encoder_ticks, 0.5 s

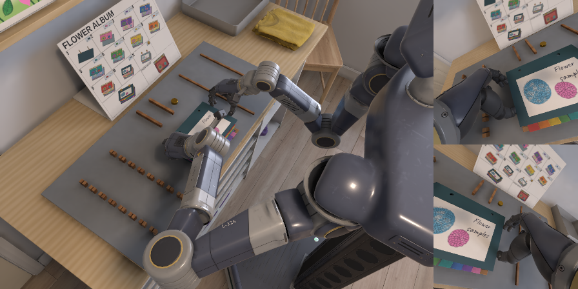R joints -2 14 -17 111 -9 -89 27, 477 -113 88, 2 8 -100, 99 -14 1, 56, tips 13 12 124, 23 83 125, 7 84 125, -10 40 65, -21 39 59. L joints 46 75 -106 110 34 -63 89, 481 104 84, 1 -21 -98, -100 -9 1, 60, tips 15 -10 124, 24 -84 125, 7 -85 125, -10 -40 66, -21 -39 60. Torso joints 601. Base. Camera 162 547 941, 24 -51 -83, -85 -53 7
2030,2211,1855,3310,1946,1037,2350,56,13,12,124,23,83,125,7,84,125,-10,40,65,-21,39,59,2574,2896,839,3301,2431,1334,3061,60,15,-10,124,24,-84,125,7,-85,125,-10,-40,66,-21,-39,60,601,0,0,2048

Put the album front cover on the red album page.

2027,2207,1853,3306,1945,1046,2355,58,15,11,125,24,83,125,7,83,125,-10,40,65,-21,39,58,2576,2889,834,3301,2422,1338,3063,60,17,-9,124,25,-85,126,7,-85,125,-10,-40,65,-21,-39,59,601,0,0,2048
